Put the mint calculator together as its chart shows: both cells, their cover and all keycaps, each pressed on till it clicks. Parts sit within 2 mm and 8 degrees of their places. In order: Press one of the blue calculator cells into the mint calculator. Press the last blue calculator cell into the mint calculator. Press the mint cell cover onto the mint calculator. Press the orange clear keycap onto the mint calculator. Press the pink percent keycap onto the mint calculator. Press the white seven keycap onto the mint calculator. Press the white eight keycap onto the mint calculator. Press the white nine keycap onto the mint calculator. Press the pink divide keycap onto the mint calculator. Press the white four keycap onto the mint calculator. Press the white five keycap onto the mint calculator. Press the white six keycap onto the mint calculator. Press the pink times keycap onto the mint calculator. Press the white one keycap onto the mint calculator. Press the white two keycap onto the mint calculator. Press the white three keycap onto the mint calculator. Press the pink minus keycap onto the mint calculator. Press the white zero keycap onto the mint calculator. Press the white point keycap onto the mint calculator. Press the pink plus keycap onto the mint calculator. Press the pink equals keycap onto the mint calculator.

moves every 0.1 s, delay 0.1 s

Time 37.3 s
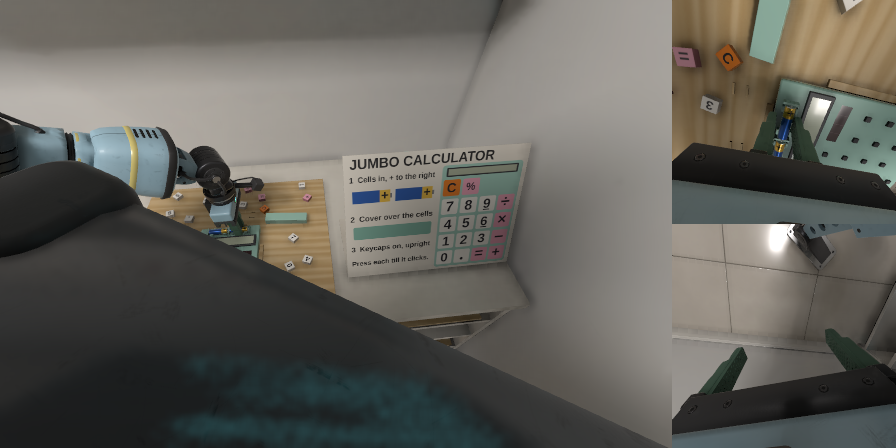C552 R576747196500600499455501589110e580618174 L432647361501600500511500401022e384550317 E526552

L506486502500500500527
L516490507500501500500
L526496511500502500500
L533500514500503500500
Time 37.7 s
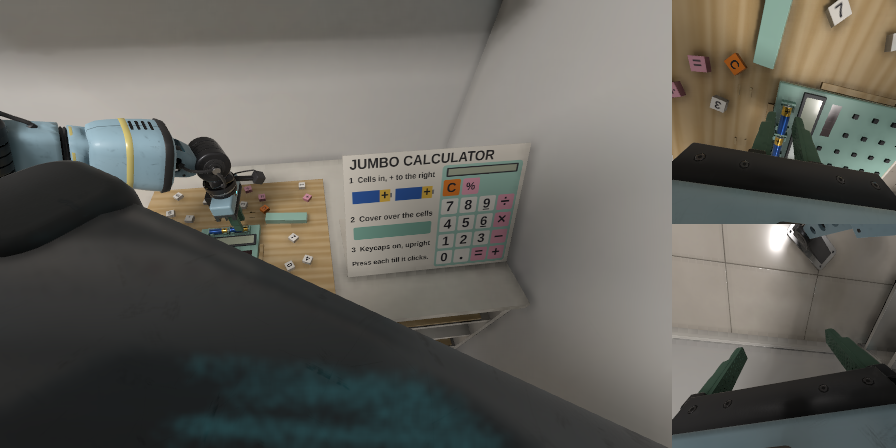C552 R576747196500600500455501589110e580618175 L437642363501600500510500400038e387549319 E526552

L536501515500503500500
L538500515500503500500
L537500515500503500500
L531502513
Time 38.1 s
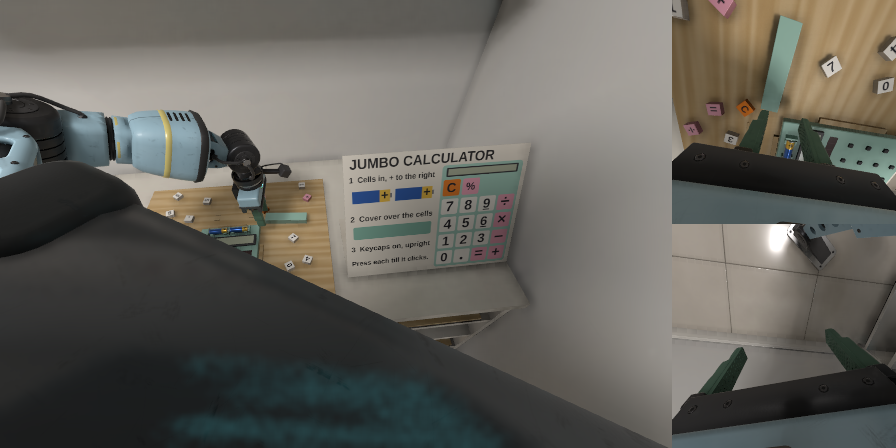C552 R576747196500600499455501589110e580618174 L450642368501600500506500400043e396551326 E526552

L525505510500502500500
L516507506e518502509
L508508503
L502506502
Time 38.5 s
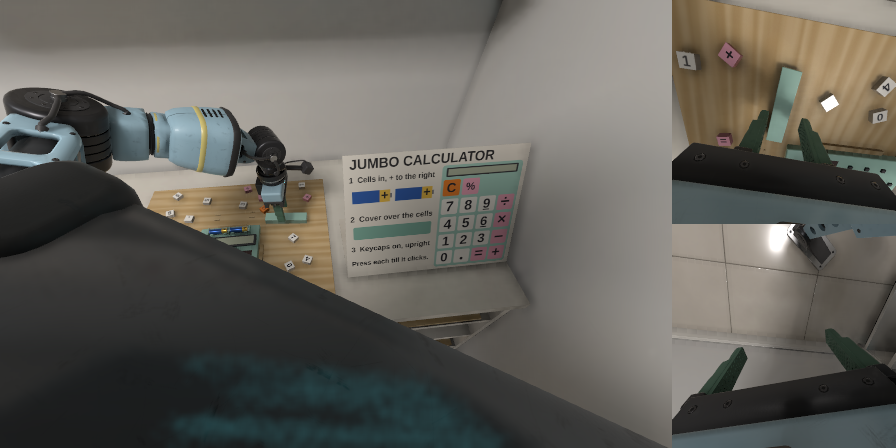C552 R576747196500600499455501589110e579618174 L461644373500600500503500400043e408553332 E526552

L500504501
hold
L500501500
hold
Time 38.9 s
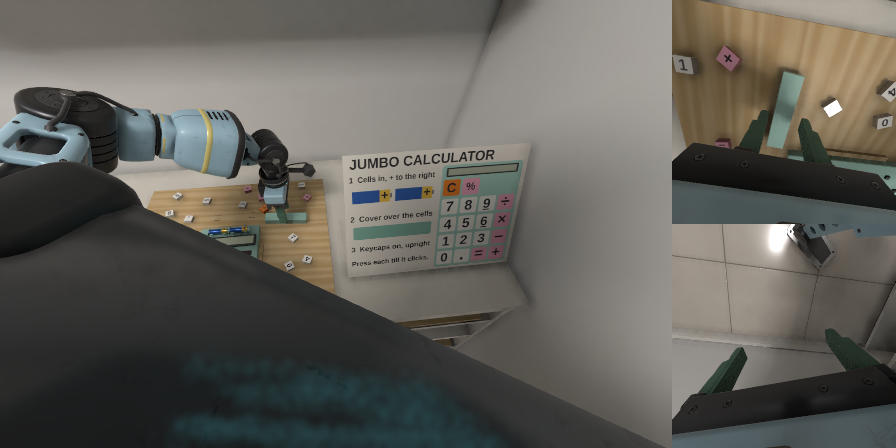C552 R576747196500600500455501589110e580618174 L462645373501600500503500400043e408553332 E526552

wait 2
L501504501
L501507502500501501500
L501509501
L500510500
L500508500
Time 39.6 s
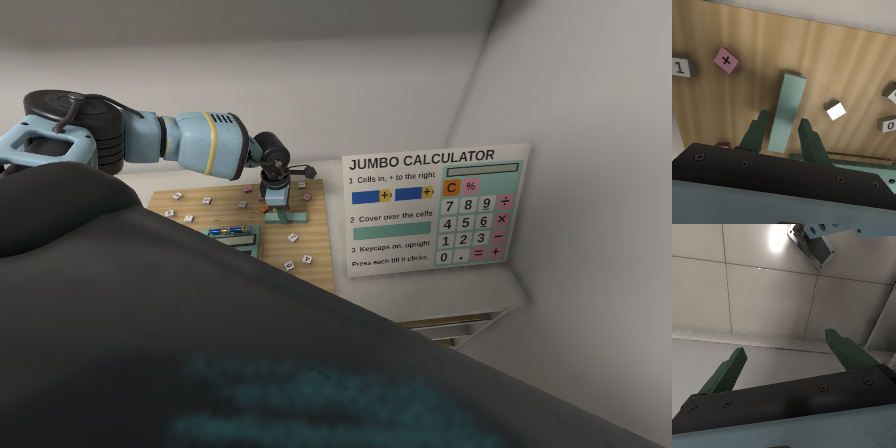C552 R576747196500600499455501589110e579618174 L462648373500600500502500400043e410554332 E526552

L500504500
hold
L500501500
L500501500500500500460
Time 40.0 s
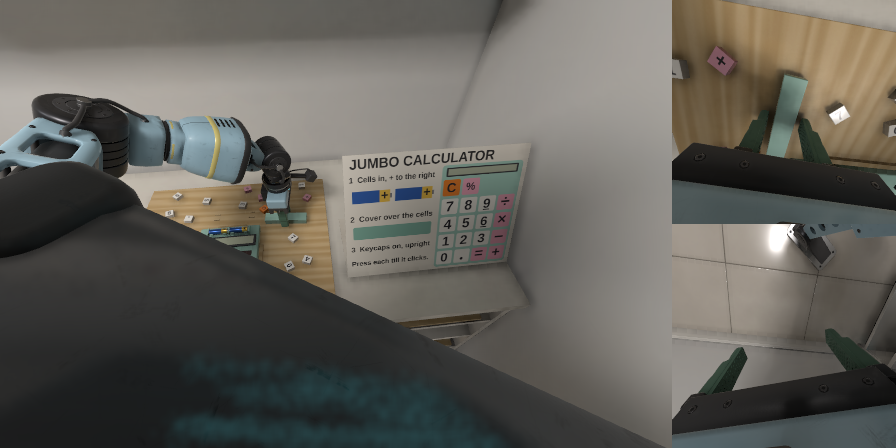C552 R576747196500600500455501589110e579618174 L462650373500600500502500400043e410556333 E526552

L500500500500500500460
L500500500500500500460
hold
L500499500
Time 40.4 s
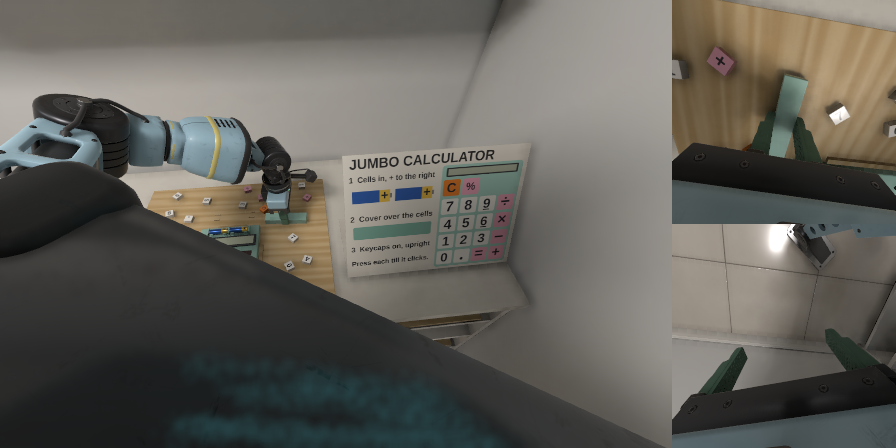C552 R576747196500600500455501589110e579618174 L462650373500600500502500400026e410556333 E526552

L500494500
L499488500
L496482499
L491479496
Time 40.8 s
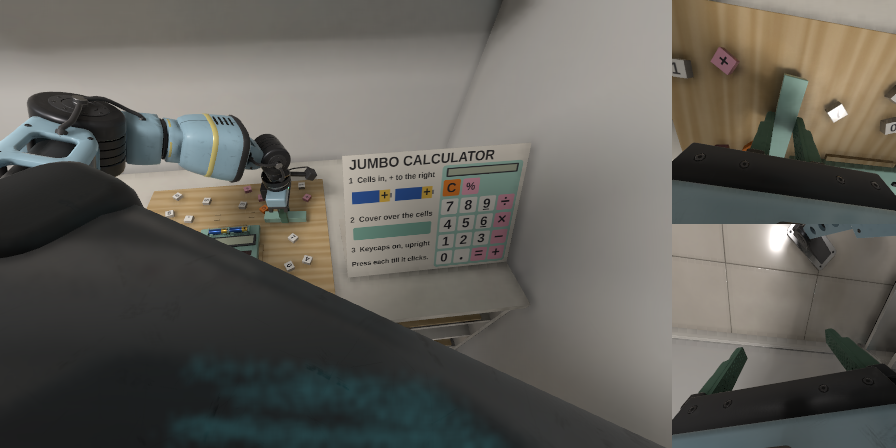C552 R576747196500600500455501589110e579618174 L462648373500600500502500400026e409555332 E526552

L479481492500498500500
L467486488500497500500
L457493484500497500500
L453498483500497500500
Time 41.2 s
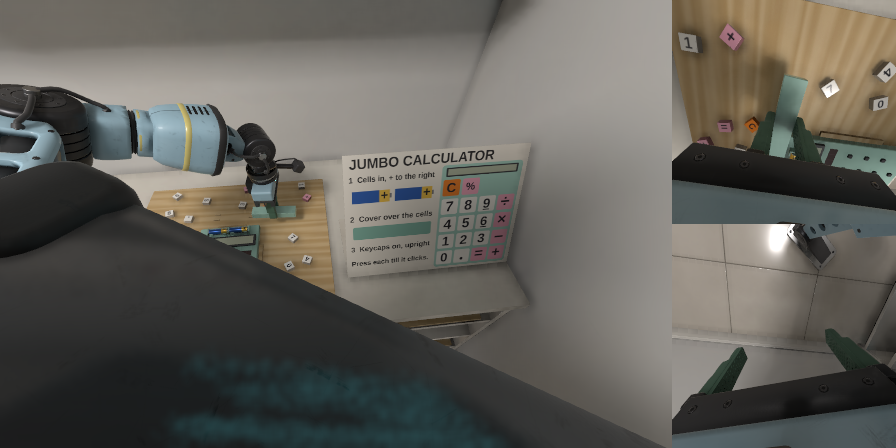C552 R576747196500600500455501589110e579618174 L451640369500600500505500400026e395550325 E526552

L453500483500497500500
L456500484499497500500
L464501486499497500500
L472502489500498500500
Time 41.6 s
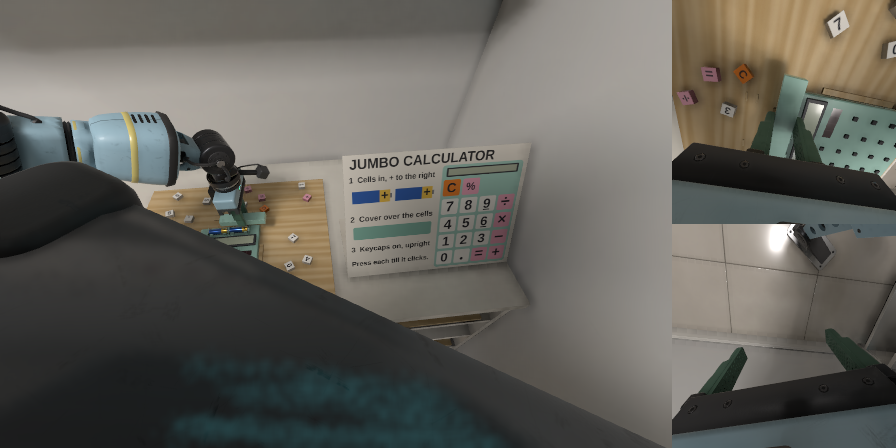C552 R576747196500600500455501589110e580618174 L434639363500600500509500400026e384549316 E526552

L483503494500499500500
L491503497
L497503499
hold
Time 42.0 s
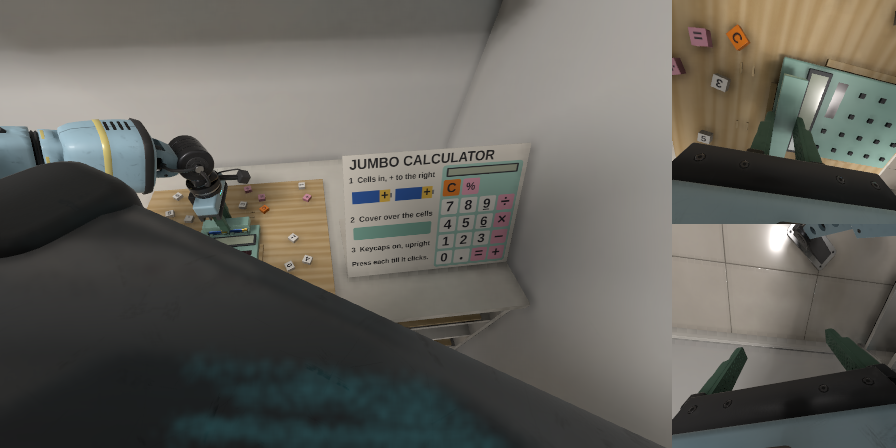C552 R576747196500600500455501589110e580618174 L425640360500600500511500401026e379548311 E526552

L500501500
hold
hold
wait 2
L501502502493500501500
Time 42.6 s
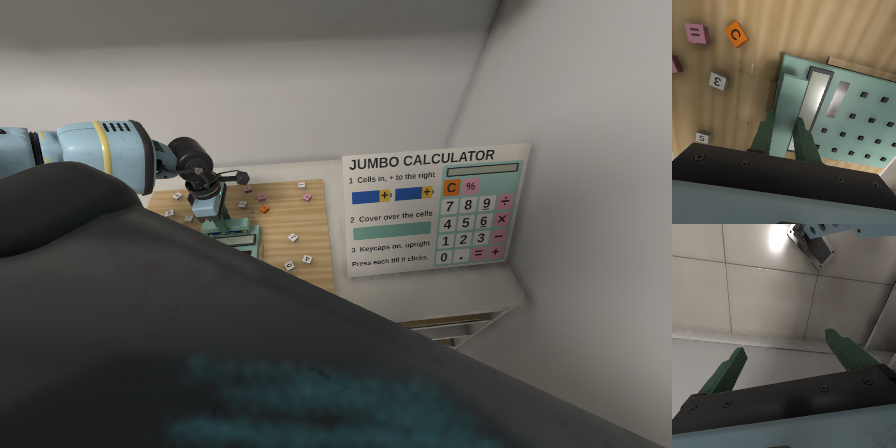C552 R576747196500600500455501589110e579618174 L425641360500600500511500401026e378548311 E526552

L502504503488500502500e518500519
L502506503490500501500
L500505501
L498504498
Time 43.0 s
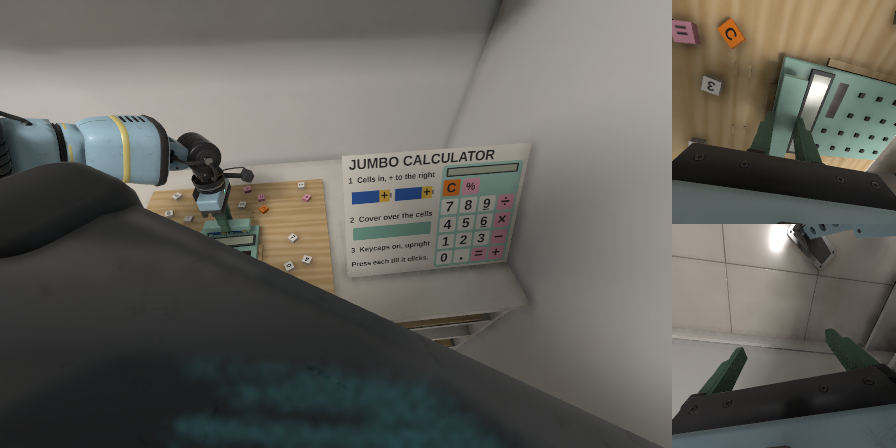C552 R576746195500600499455501589110e579618174 L425643360499599487511487401026e384549316 E526552

L497502499
L497501500501499499500
L498501500501499497500
L499501498
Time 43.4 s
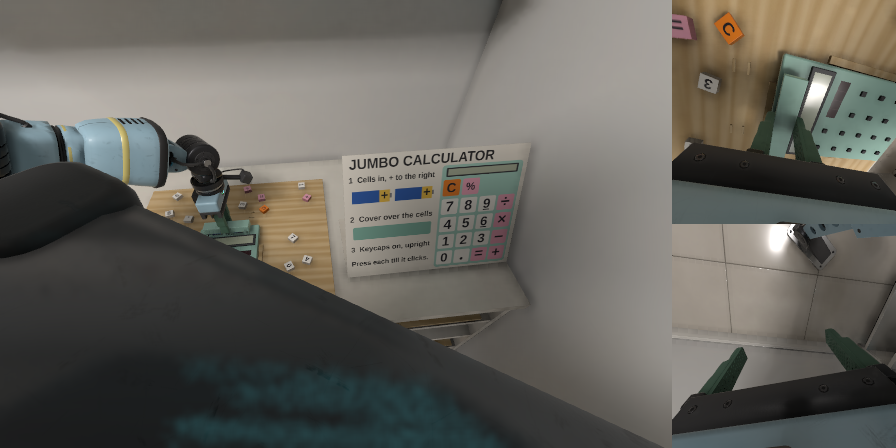C552 R576746196500600499455501589110e579618174 L425644360501599488511488401026e382549315 E526552

L500500497501500500500
L500501497506500501500
L500502498511500501500
L500503499509501501500
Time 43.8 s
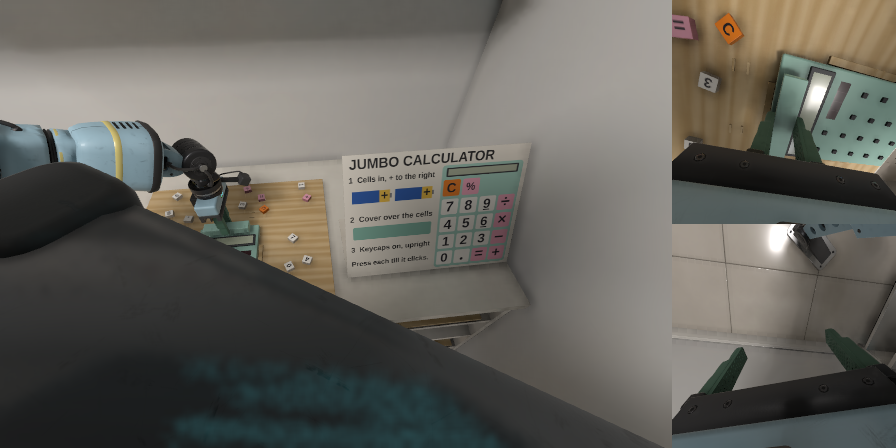C552 R576746196500600500455501589110e579618174 L425644359501600497512497401026e380549313 E526552

L500504499
L500503500
hold
hold
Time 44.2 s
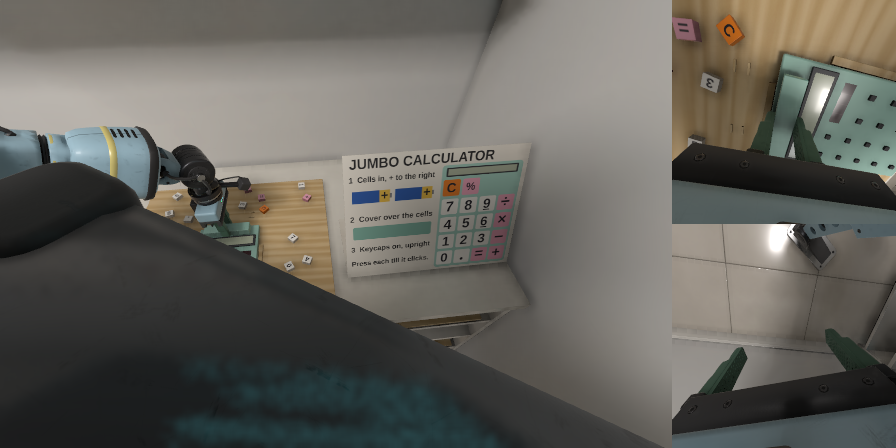C552 R576746196500600499455501589110e579618174 L425645359500600500511500401026e380549312 E526552

hold
L500503500
L500507500
L500509500
L500509500
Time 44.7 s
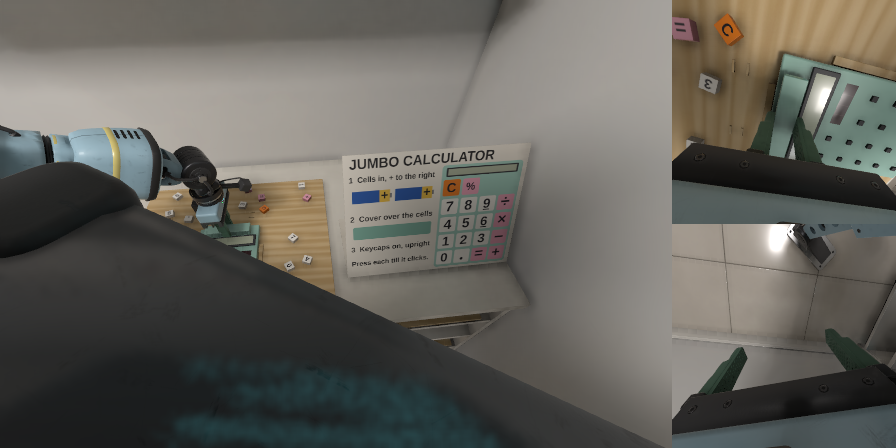C552 R576747196500600500455500589110e579618174 L425646360500600500511500401026e380549313 E526552

L500506500
L500502499
L500501499
hold
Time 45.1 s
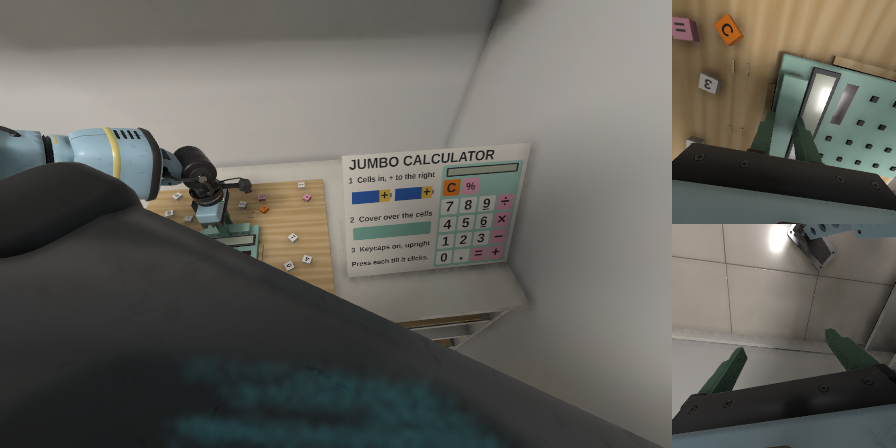C552 R576746195500600499455501589110e579618174 L425646359500600500511500401026e380549312 E526552

hold
hold
L500500500
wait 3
L500500500500500500510
L500500500500500500505
